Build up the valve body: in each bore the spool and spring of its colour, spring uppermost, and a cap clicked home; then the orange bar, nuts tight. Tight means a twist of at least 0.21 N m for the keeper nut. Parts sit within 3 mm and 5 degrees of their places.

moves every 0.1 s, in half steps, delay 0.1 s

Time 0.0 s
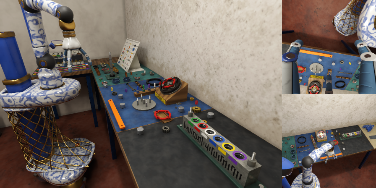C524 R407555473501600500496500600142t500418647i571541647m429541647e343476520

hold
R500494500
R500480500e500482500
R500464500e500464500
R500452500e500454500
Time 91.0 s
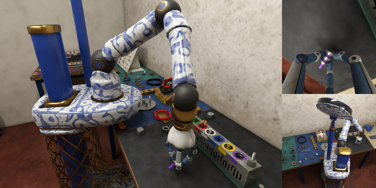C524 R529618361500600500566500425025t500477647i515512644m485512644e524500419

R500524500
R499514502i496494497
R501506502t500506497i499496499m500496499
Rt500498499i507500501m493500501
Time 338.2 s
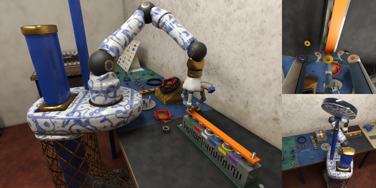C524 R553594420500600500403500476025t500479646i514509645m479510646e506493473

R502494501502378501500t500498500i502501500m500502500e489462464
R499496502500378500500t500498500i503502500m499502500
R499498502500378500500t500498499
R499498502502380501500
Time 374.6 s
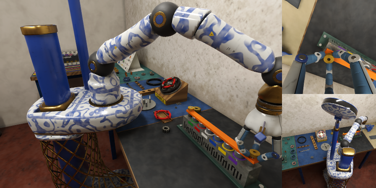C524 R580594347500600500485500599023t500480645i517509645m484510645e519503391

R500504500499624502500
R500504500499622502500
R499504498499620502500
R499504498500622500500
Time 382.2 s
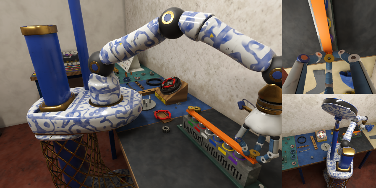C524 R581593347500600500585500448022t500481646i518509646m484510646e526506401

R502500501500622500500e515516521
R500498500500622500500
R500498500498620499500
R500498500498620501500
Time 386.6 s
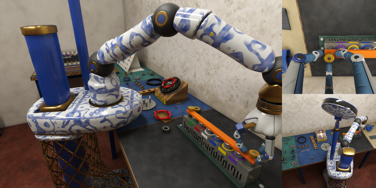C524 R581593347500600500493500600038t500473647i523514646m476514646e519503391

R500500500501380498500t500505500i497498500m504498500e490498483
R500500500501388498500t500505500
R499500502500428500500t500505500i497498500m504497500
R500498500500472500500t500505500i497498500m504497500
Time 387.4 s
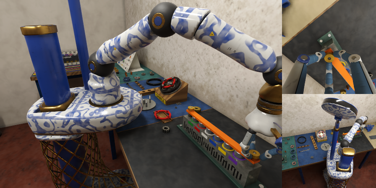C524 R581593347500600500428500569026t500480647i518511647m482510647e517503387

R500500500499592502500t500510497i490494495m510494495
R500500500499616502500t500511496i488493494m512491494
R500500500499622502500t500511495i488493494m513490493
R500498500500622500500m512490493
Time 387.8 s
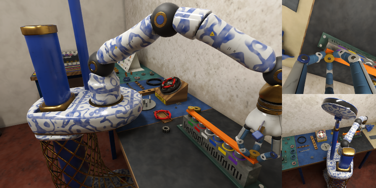C524 R581593347500600500494500600023t500482646i518509646m484511646e519503391

R500498500500622500500
R500498500499622502500
R500498500499620502500i487495494
R500498500499620502500
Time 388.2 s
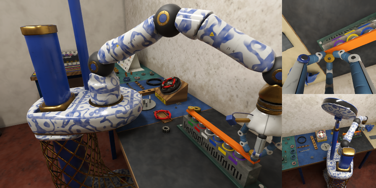C524 R581593347500600500573500568022t500482646i518509646m484511646e522504395

R500498500498620499500
R501498498498622499500m511489494
R500498500499622502500
R501500498499622502500
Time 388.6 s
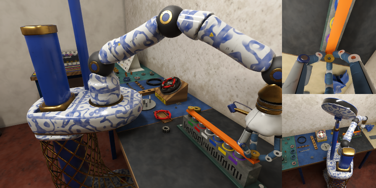C524 R580593347500600500599500488023t500481646i518509646m484510646e524505399

R501500498500620500500
R501498498498620499500e515512523
R501498498500620500500
R501500498499622502500
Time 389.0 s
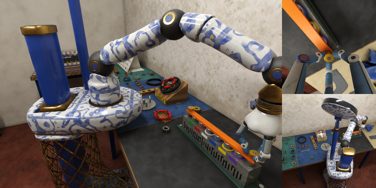C524 R581594347500600500555500416022t500481647i517509646m483510646e527508403

R501500498498620501500
R500498500498620501500
R500498500498620499500
R499500498498622499500
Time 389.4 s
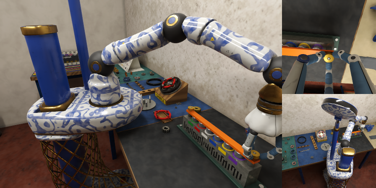C524 R581594347500600500471500404022t500481647i516509646m483509647e529510406

R499500498498620499500e512516518
R501498498500620500500
R500498500500620500500
R500500500498620499500t500512495i490495495m513490493
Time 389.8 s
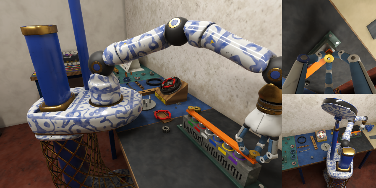C524 R581594347500600501408500460022t500481646i516510646m482509647e531513409

R500500500498622501500
R500498500499622502500e509520513
R501498498500612500500
R501498498498572499500
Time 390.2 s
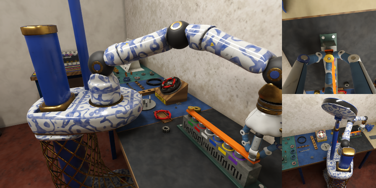C524 R581594347500600500410500543022t500482646i516510646m482510647e533517411

R498498499500528500500
R500498500500506500500
hold
hold
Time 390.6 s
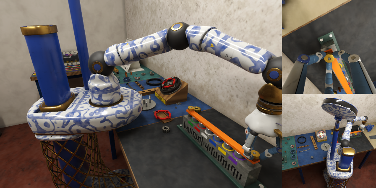C524 R581594347500600500416500555022t500482646i517510646m482510647e533517411

R500498500500450500500t500508497i492495496m510492494
R498498499500402500500t500503499i497498499m504497498
R498500499500380500500t500499500i501500500m500501500e494488490
R498500499500380500500i502500500m499501500
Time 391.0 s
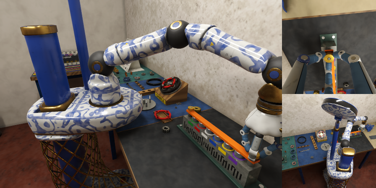C524 R581594347500600500400500502024t500480647i516511646m481510647e532515410

R500500500502380501500t500499499i503501500m499501500
R500500500502378501500t500498500i503501500m498501500
R500498500500378500500t500494500i505503500m496503500
R498498499501378498500t500493500e492486492
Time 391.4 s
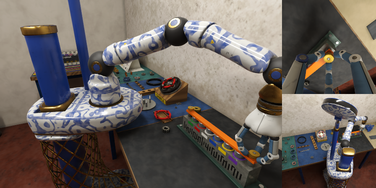C524 R581594347500600500426500433029t500478647i519512646m480511647e531513408

R498500499501380498500t500495500
R500500500502380501500t500499500
R500500500502380501500
R500500500500378500500
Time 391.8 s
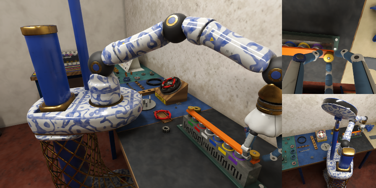C524 R581594347500600500515500401038t500473647i523514646m477513647e528509404

R500498500501378498500
R500498500502380501500
R500500500502380501500
R500500500500380500500e492492485
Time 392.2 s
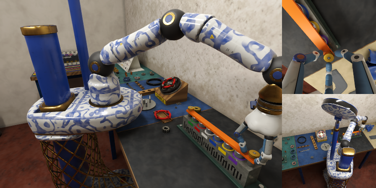C524 R581594347500600500586500448038t500473647i523514646m476513647e525506400

R500498500501380498500
R500498500502380499500
R500500500502378501500
R500500500500378500500
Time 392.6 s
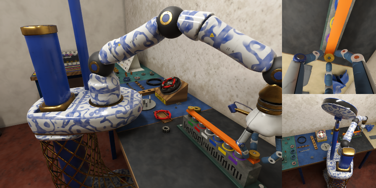C524 R581594347500600500595500532038t500473647i523514646m476513647e523505396

R499500502501380498500
R500500500501380498500e490494485
R500498500501380498500
R500500500500380500500
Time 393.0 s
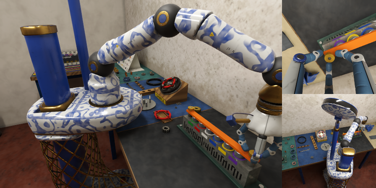C524 R581594347500600500536500593038t500473647i523514646m476513647e520503393

R498498499500380500500
R500500500501378498500t500503500i499499501m504498500
R500500500501378498500t500505500i497498501m505497500
R500500500500388500500t500505500m505497500
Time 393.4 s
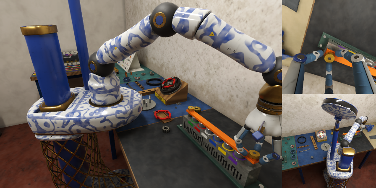C524 R581594347500600500452500588034t500476647i522513647m479512647e517503388

R500498500500428500500t500505500i495497500m506497500
R499500502500472500500t500505500i495497500m506497500
Rt500505500i495497500m502500499
R500500500t500501500i495497500
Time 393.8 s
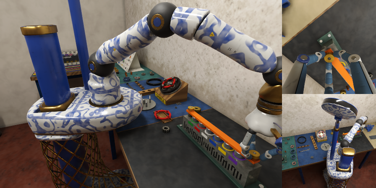C524 R581593347500600499426500568025t500481647i518511648m481510648e516503386

Rt500504498i495497497m508496496
R500500500502508501500t500508496i490494494m514493494
R500500500500548500500
R498500499500592500500e513498522
R498500499500616500500t500508497i488495495m512492495
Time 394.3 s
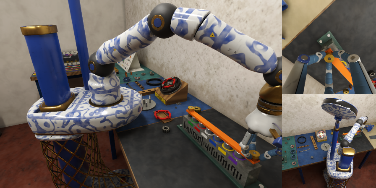C524 R581594347500600500443500582023t500482646i518509647m483510647e517503388

R498500499499622502500t500509496i487495494m514491494
R498500499499622502500t500510495i485494493m515491492
R500500500499620502500t500511495m516490492
R500500500499622502500m515490492
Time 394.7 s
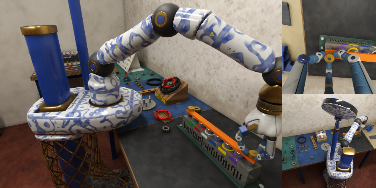C524 R581594347500600500527500596022t500482646i518510647m483510647e520503393

R500500500499620502500
R500500500499622502500i484494492
R500500500499622502500
R500500500498622501500
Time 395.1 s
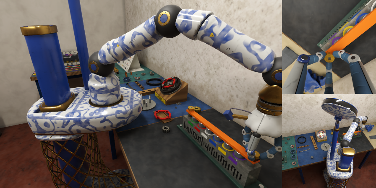C524 R580594347500600500591500542022t500482646i518510647m483509647e523505396

R500500500498622501500e516510525
R501500498500622500500
R501500498500620500500
R501500498500620500500
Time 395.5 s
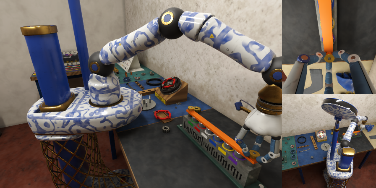C524 R580594347500600500590500457022t500482646i517509646m483509647e526506401

R501500498498620501500
R501500498498622501500
R501500498498622499500e517516521
R501500498500620500500
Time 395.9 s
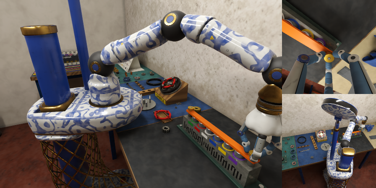C524 R581594347500600500525500403022t500481647i517509646m483508647e528509405

R501500498500622500500
R501500498498622499500
R499500498498620501500i485496494
R499500498500620500500
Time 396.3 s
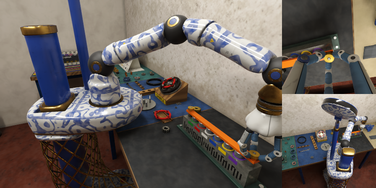C524 R581594347500600500442500419022t500481647i517509646m483508647e531512408

R499500498498620499500
R499500498498622501500e512520516
R499500498499622502500
R501500498500620500500
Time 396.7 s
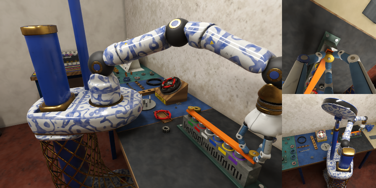C524 R581594347500600500400500492022t500481646i516510646m482508647e533516410

R499500498498614499500i486494493m516492492
R498500499498572501500
R498500499500528500500
hold
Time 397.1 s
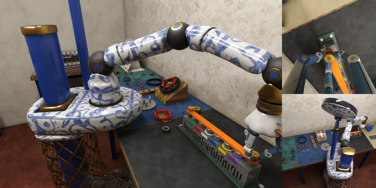C524 R581594347500600500415500552022t500482646i516510647m482509647e533517411

R500500500500500500500t500510496i488494494m515493493
Rt500511495i487493493m517492492
Rt500509496i488494494m514493493
R498500499500492500500t500505498i493497497m509496496
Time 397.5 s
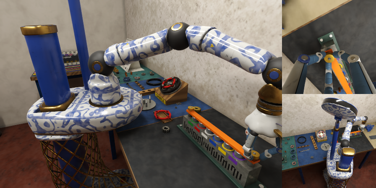C524 R581594347500600500416500554022t500482646i516510647m482509647e533517411

R498498499500454500500t500502499i497499499m503498499
R498498499500412500500t500499500i501500500m500501500e497494495
R500500500500390500500t500499500i501500500m500501500
R500500500500384500500t500499500i502501500m499502500
